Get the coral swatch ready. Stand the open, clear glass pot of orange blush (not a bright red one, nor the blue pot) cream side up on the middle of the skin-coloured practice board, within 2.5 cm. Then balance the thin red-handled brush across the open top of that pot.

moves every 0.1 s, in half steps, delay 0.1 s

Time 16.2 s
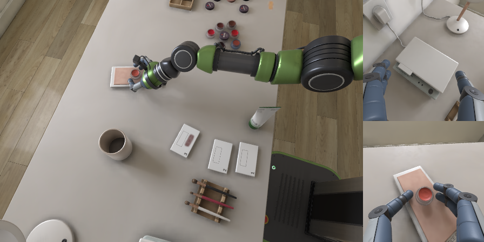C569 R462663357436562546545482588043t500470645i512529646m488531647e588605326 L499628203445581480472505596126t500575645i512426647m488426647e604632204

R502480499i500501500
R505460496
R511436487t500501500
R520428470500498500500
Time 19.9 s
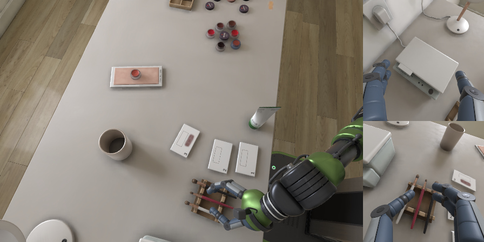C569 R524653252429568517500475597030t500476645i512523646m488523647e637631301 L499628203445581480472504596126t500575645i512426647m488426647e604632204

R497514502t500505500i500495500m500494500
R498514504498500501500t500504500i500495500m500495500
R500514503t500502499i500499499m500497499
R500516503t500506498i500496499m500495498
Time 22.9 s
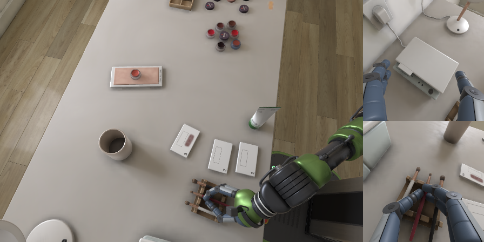C569 R523664253428568517500475597000t500492645i512505645m488510647e638632302 L499628203445581480472504596126t500575645i512426647m488426647e604632204

R501494502t500506498i500497499m500492497
R503476500m500491497
R501456504
R493434518m500491496
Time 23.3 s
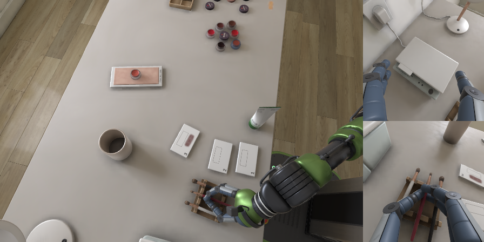C569 R523662253428568517500475597000t500493645i512503645m488510647e638632302 L499628203445581480472504596126t500575645i512426647m488426647e604632204

R482426536502502499500
R461434566503504500500
R446454592504506499500
R434474610507508500500
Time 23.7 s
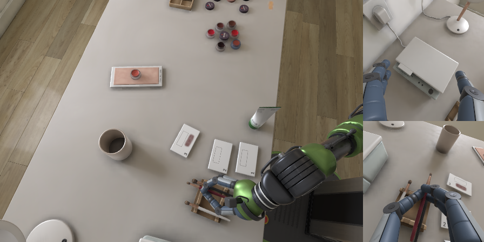C569 R519650260429568518501474597000t500493645i512503645m488510647e635631301 L499628203445581480472504596126t500575645i512426647m488426647e604632204

R432488617507510500500
R432496617508510501500
R430498618508510501500
R430498618510510500500
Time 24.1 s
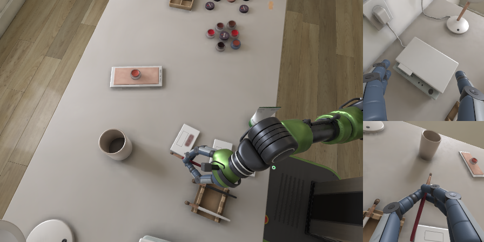C569 R507649279430567525506471595000t500493645i512503645m488510647e628630303 L499628203445581480472504596126t500575645i512426647m488426647e604632204

R430498618509512499500
R430498618510512500500
R432498617510512500500
R432498617510512500500
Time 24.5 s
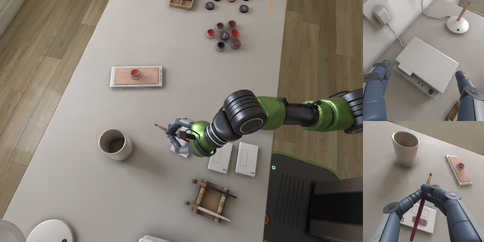C569 R494649300432566533512465593000t500493645i512503645m488510647e619627306 L499628203445581480472504596126t500575645i512426647m488426647e604632204

R431498615507510500500
R429498616507510500500i500498499m500490496
R430498618508510501500
R430498618510512500500
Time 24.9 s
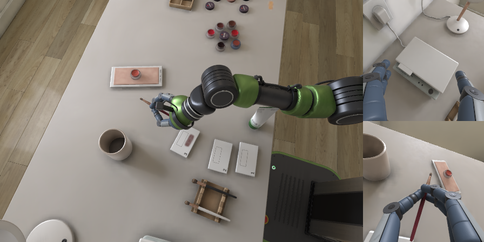C569 R482649320435564540517461590000t500493645i512503645m488510647e608622310 L499628203445581480472504596126t500575645i512426647m488426647e604632204

R432498617510510500500
R432498614507510500500
R436500609506506501500
R444502596503504500500
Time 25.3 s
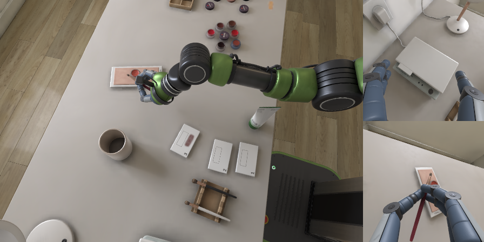C569 R468649342438562548523456587000t500493645i512503645m488510647e593611318 L499628203445581480472504596126t500575645i512426647m488426647e604632204

R456504579503502500500
R470510554
R484514532
R496512515
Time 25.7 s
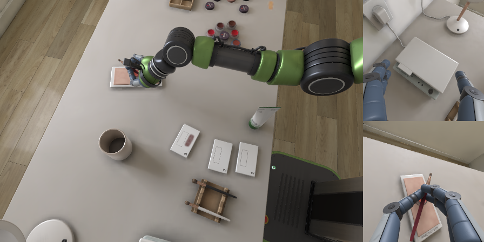C569 R462650353438561549524455586000t500493645i512503645m488510647e586604323 L499628203445581480472505596126t500575645i512426647m488426647e604632204

hold
R503500500
hold
R502498499
R503502500
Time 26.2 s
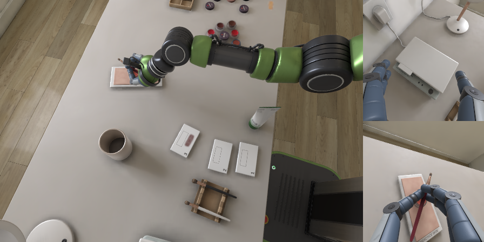C569 R461651354438561549524455586000t500493645i512503645m488510647e585603324 L499628203445581480472505596126t500575645i512426647m488426647e604632204

R500514507
R499526513t500504498m500489495
R498532514500502500500
R500530510
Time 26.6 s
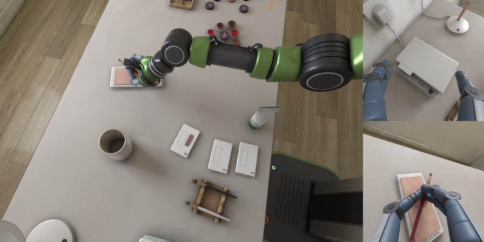C569 R461654355438561549524455586000t500493645i512503645m488509647e584602325 L499628203445581480472505596126t500575645i512426647m488426647e604632204

R501520504
R502514503
hold
hold
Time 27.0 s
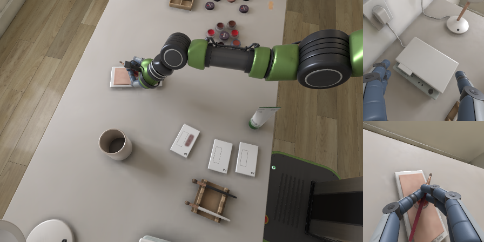C569 R460658356439561550524455586000t500492645i512503644m488509646e582600325 L499628203445581480472505596126t500575645i512426647m488426647e604632204

hold
Rt500503499m500493497
Rt500501500i500499500m500498499
Rt500499500i500501500m500501500
Rt500497500i500503500m500502500
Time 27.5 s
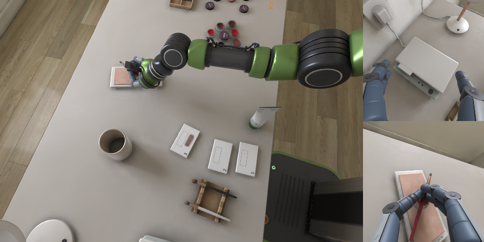C569 R460659357438561550524455586000t500492645i512503645m488510647e582600325 L499628203445581480472505596126t500575645i512426647m488426647e604632204

Rt500496500i500504500m500503500
Rt500494500i500506500m500504499
Rt500486501i500513502m500510500
Rt500483501i500513502m500508500
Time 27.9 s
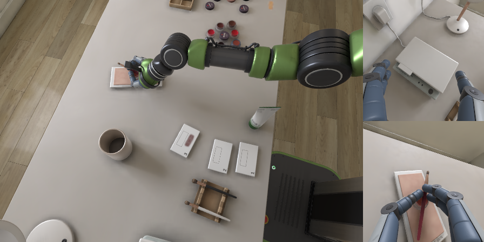C569 R460658357438561550525455586003t500490644i512507644m488513646e582600325 L499628203445581480472505596126t500575645i512426647m488426647e604632204

Rt500483501
Rt500489502i500505501
R502494499i500503500
R502480499t500503501
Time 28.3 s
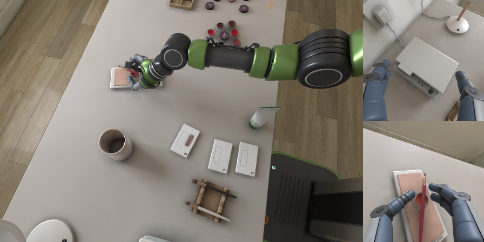C569 R460659357439561550524455586031t500473645i512519647m488521647e582600325 L499628203445581480472505596126t500575645i512426647m488426647e604632204

R504464499t500505500
R509442496t500505500
R519424491
R539412479
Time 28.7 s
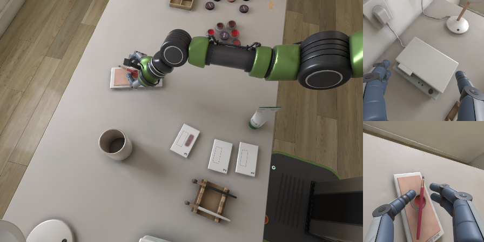C569 R461652356438561550524455586027t500477646i512521646m488521647e585603325 L499628203445581480472505596126t500575645i512426647m488426647e604632204

R558412470
R568424465
R564440466500500500500
R552458472
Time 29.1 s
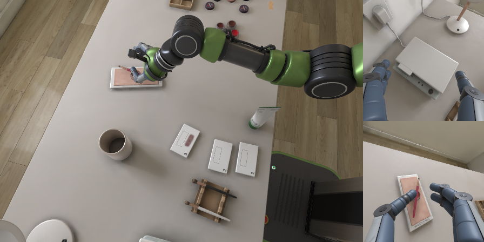C569 R468640352438561549524455586026t500478646i512521646m488521647e591610322 L499628203445581480472505596126t500575645i512426647m488426647e604632204

R536470481
R520482490
hold
R504498499
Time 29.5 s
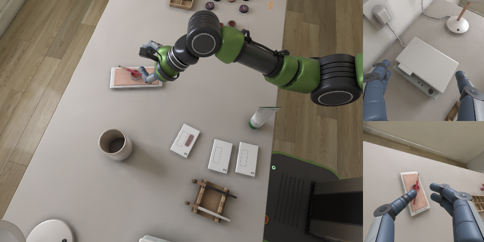C569 R475634348438561549524455586026t500478646i512521646m488521647e596614320 L499628203445581480472505596126t500575645i512426647m488426647e604632204

hold
hold
hold
hold
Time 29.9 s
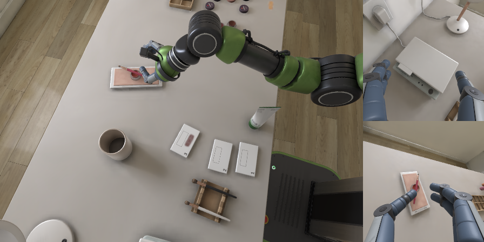C569 R476634348438561549524455586026t500478646i512521646m488521647e597614320 L499628203445581480472505596126t500575645i512426647m488426647e604632204

hold
hold
hold
hold
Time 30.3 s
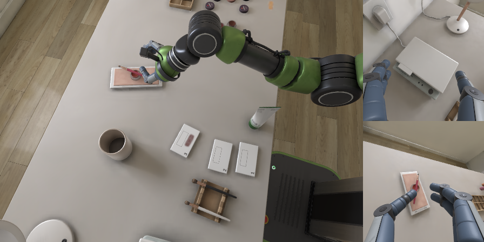C569 R476634348438561549524455586026t500478646i512521646m488521647e597614320 L499628203445581480472505596126t500575645i512426647m488426647e604632204

done
